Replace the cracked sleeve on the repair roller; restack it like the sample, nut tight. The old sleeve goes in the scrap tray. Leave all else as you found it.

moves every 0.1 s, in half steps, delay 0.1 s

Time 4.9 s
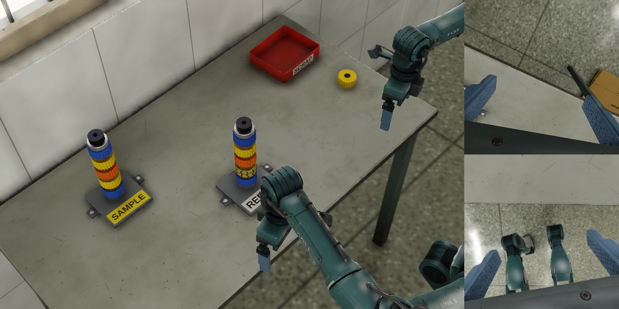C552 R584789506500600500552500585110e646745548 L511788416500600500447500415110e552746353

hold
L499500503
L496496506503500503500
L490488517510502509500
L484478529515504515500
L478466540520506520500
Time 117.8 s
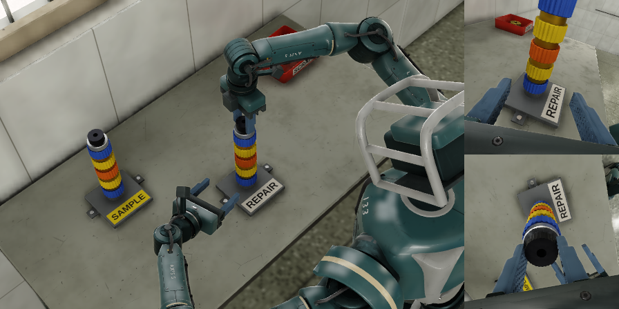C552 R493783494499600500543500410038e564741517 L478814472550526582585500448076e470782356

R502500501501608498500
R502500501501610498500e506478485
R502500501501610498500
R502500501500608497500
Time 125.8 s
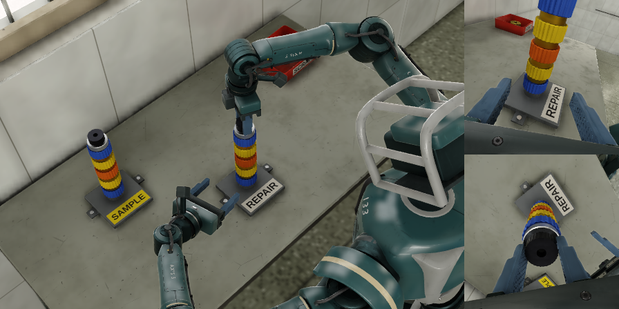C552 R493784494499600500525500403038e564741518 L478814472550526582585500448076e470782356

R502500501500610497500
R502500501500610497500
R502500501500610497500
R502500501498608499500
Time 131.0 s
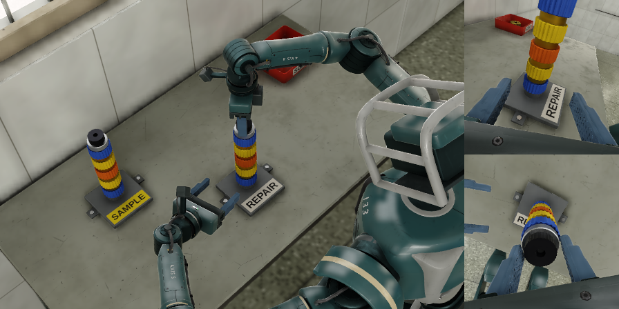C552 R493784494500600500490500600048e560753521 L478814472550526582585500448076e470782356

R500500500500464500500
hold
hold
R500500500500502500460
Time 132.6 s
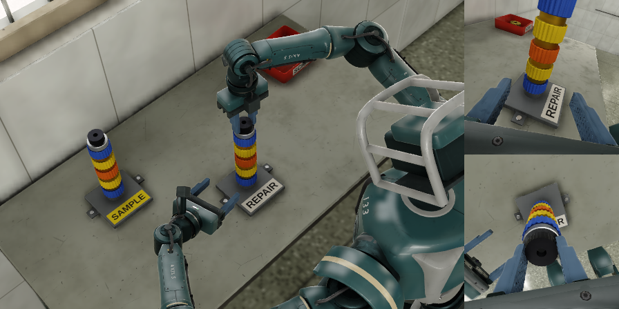C552 R493784493500600500590501543037e562745520 L478814472550526582585500448076e470782356

R500500503501610498500
R500500503501610498500e505480489
R500500503501608498500
R500500503501608498500
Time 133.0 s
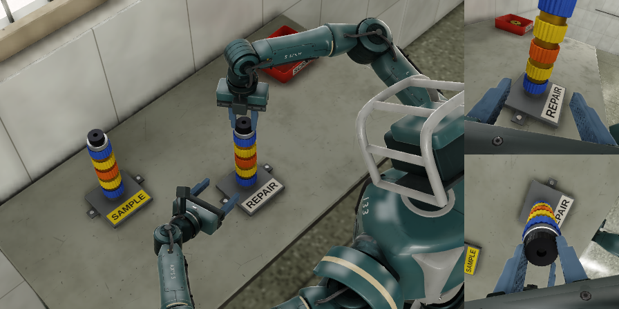C552 R493784493499600500593501463037e564742518 L478814472550526582585500448076e470782356

R502500501501608498500
R502500501501610498500e505478486
R502500501500608497500
R502500501500608497500
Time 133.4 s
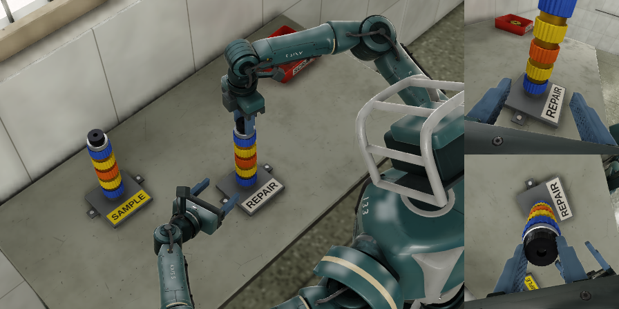C552 R493784494499600500536500407037e565738516 L478814472550526582585500448076e470782356

R502500501500608497500
R502500501500610497500
R502500501500608497500
R502500501498608499500
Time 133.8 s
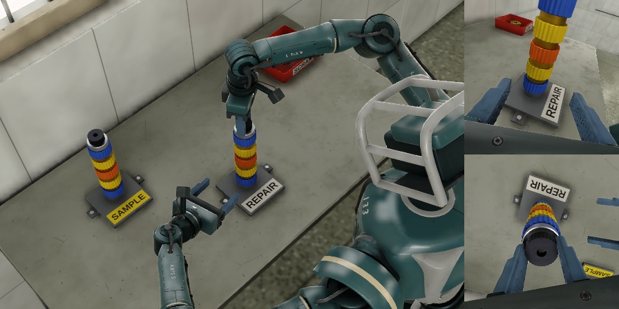C552 R493784494499600500456500410037e566734513 L478814472550526582585500448076e470782356

R502500501498608499500
R503500500498608499500
R503500500498608499500
R501500498498610499500e504478474
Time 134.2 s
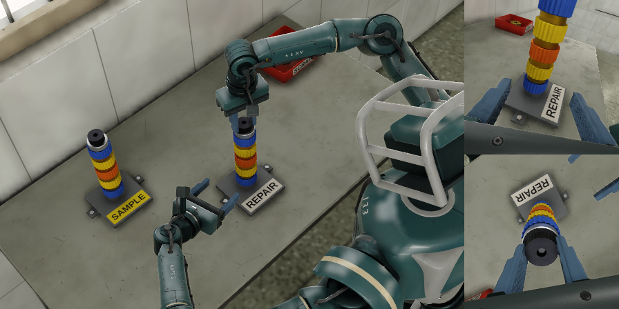C552 R493784494500600500408500461037e567731510 L478814472550526582585500448076e470782356

R501500498500610500500
R500500500500608500500
R500500500500608500500
R500500500500610500500
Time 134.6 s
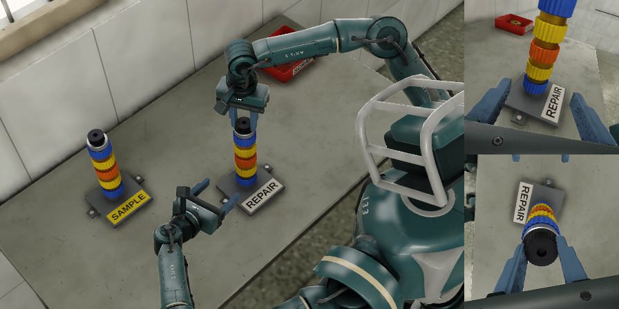C552 R493784494500600500408500540037e568727505 L478814472550526582585500448076e470782356

R500500500501610498500
R500500500501600498500
R500500500501560498500
R500500500501524498500
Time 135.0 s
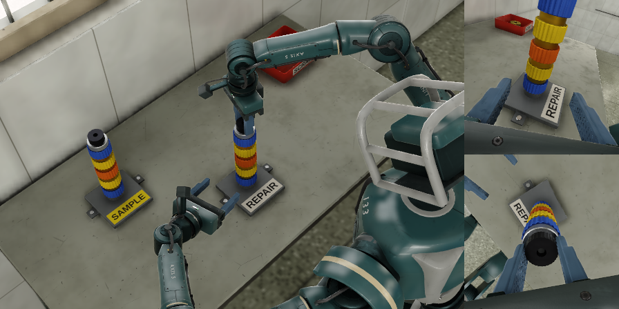C552 R493784494500600500459500591037e568724500 L478814472550526582585500448076e470782356

hold
hold
R500500500500504500511
hold
hold
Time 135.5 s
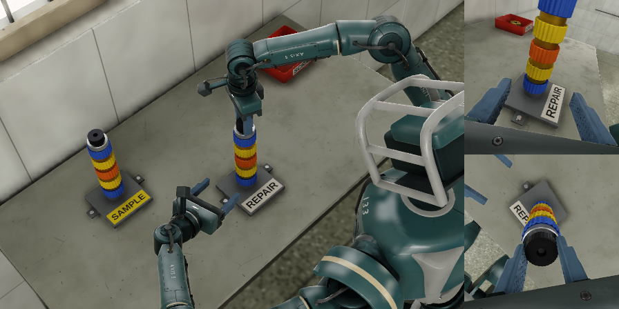C552 R493784494499600500462500593045e568723499 L478814472550526582585500448076e470782356

hold
R500500500501492498500
R500500500500454500500
R500500500500418500500
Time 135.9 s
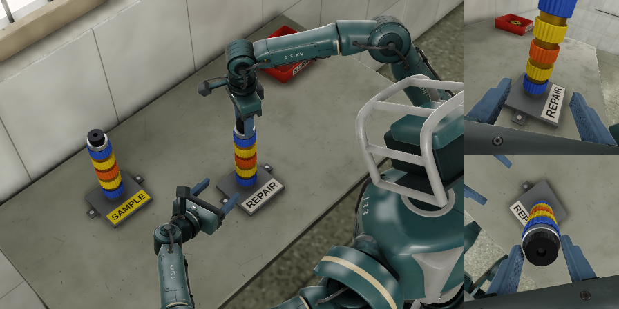C552 R493784494500600500457500590048e568724500 L478814472550526582585500448076e470782356

R502498501500404500500
R500498500498402499500
R500500500500400500500
R500500500500400500500
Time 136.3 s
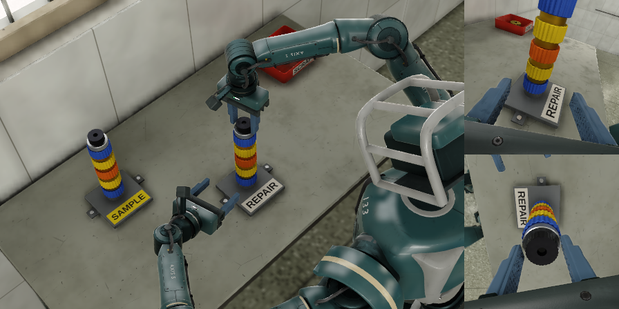C552 R493784494500600500408500539048e567728506 L478814472550526582585500448076e470782356

R500500500500400500500
R500500500500400500500
R500500500500400500500
R500500500500410500500
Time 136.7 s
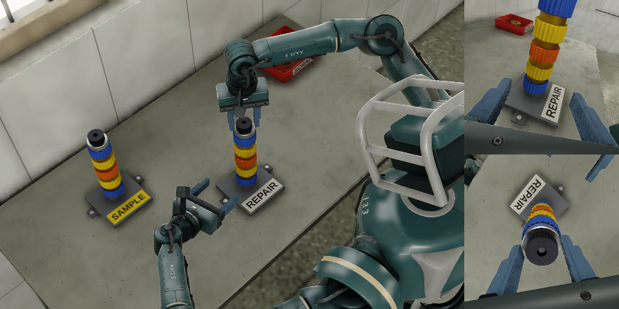C552 R493784494500600500407500465048e566732511 L478814472550526582585500448076e470782356

R499500502498448499500
R500500500498482499500
hold
hold
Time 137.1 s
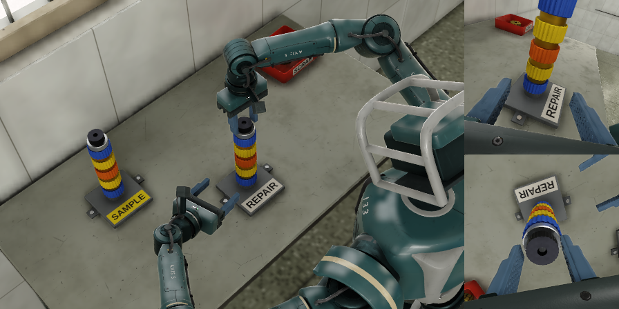C552 R493784494501600500424500435048e566734512 L478814472550526582585500448076e470782356

R500500500500502500460
R500500500500502500460
R500500500500500500460
hold
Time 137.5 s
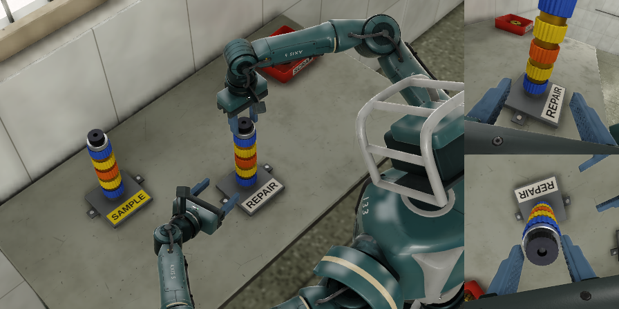C552 R493784494501600500423500436048e566734512 L478814472550526582585500448076e470782356

hold
R500500500500500500460
hold
hold
R502500501500508500500
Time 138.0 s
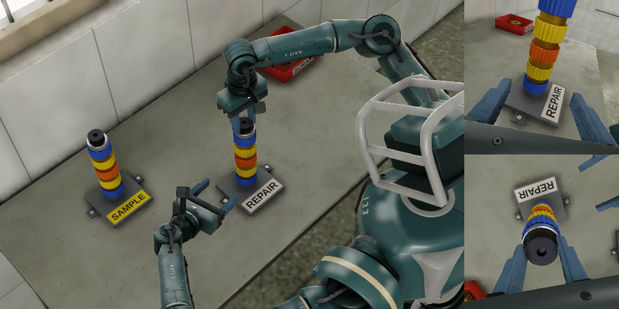C552 R493784494500600500423500436038e566734512 L478814472550526582585500448076e470782356

R502500501500534500500
R500500500500564500500e506482485
R500500500502578501500
R502500501502580501500
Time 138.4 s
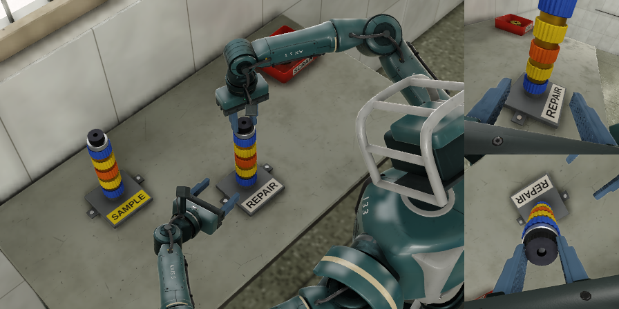C552 R493784494500600500405500468038e567731510 L478814472550526582585500448076e470782356

R502500501500578500500
R502500501500572500500
R502500501500546500500
hold
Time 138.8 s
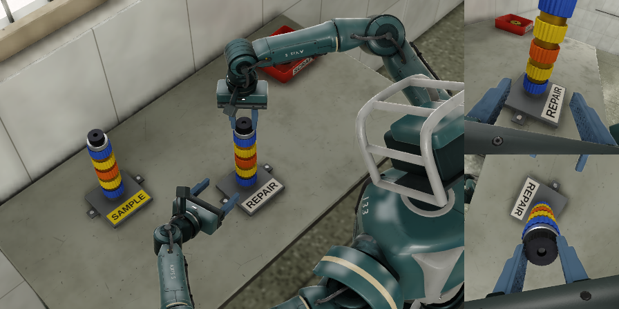C552 R493784494500600499401500511038e567729508 L478814472550526582585500448076e470782356

hold
R502500501501508498532
hold
hold
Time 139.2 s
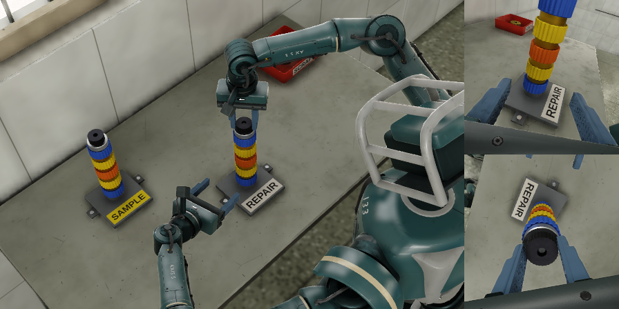C552 R493784494500600500401500513048e567729508 L478814472550526582585500448076e470782356

hold
hold
hold
R500498500
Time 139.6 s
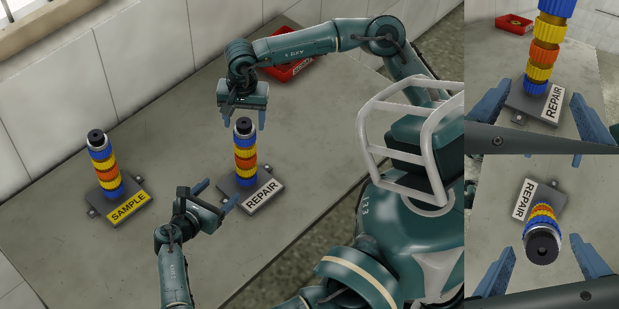C552 R493784494500600500401500515070e567729507 L478814472550526582585500448076e470782356

R500496500
R500488500
R503468502
R512452507
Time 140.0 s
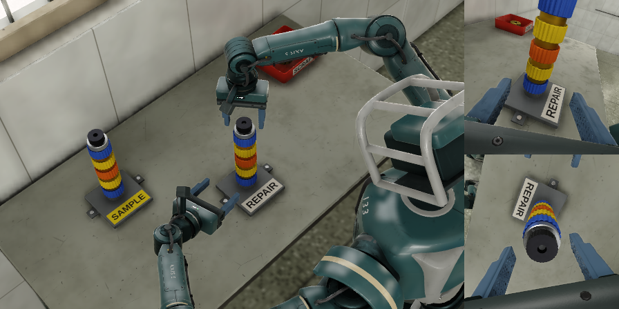C552 R494781494500600500401500515070e567728507 L478814472550526582585500448076e470782356

R534454518
R559468531
R581480544
R591488552e594478544
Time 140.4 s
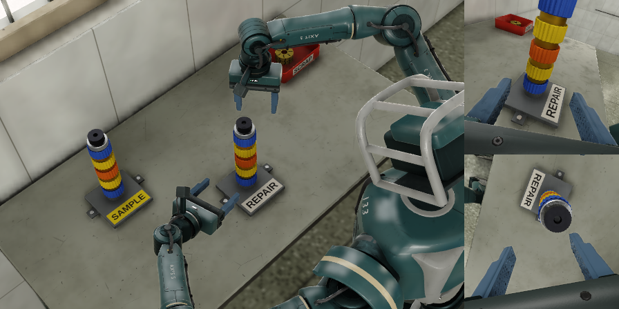C552 R506773500500600500401500515070e580723513 L478814472550526582585500448076e470782356

R586492548500500500500
R573494539
R547498524
R521498513
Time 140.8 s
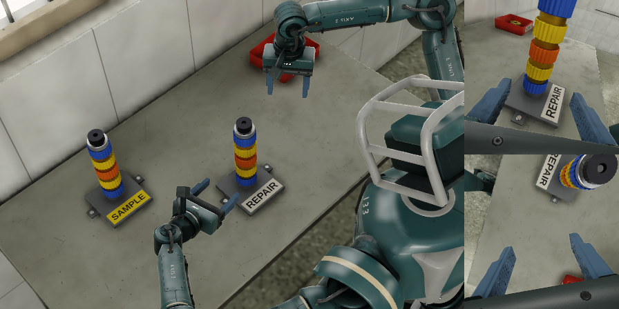C552 R521772509499600500401500515070e595721519 L478814472550526582585500448076e470782356

hold
R502500501
hold
hold
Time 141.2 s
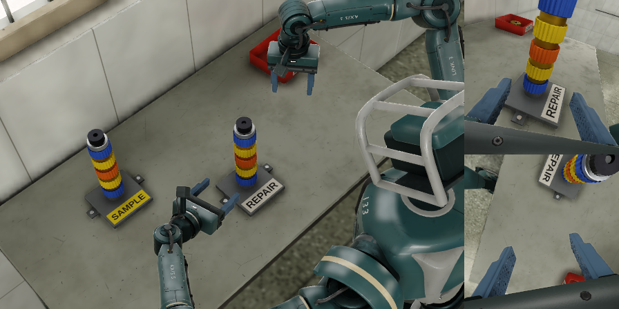C552 R522772509500600500401500515070e596721520 L478814472550526582585500448076e470782356

hold
hold
hold
hold
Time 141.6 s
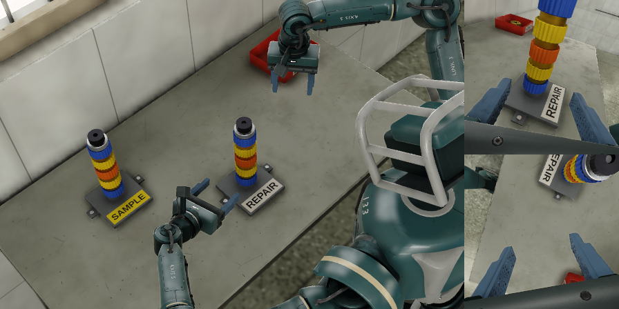C552 R522772509500600500401500515070e596721520 L478814472550526582585500448076e470782356

hold
hold
hold
hold
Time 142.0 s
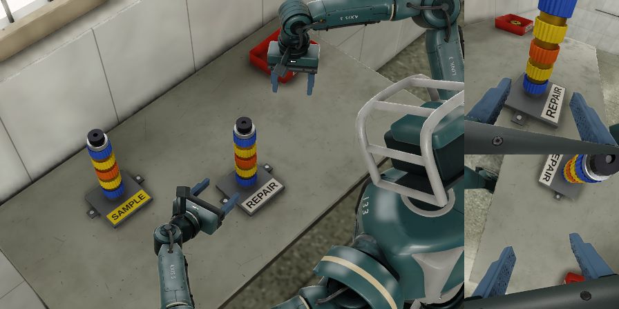C552 R522772509500600500401500515070e596721520 L478814472550526582585500448076e470782356

done
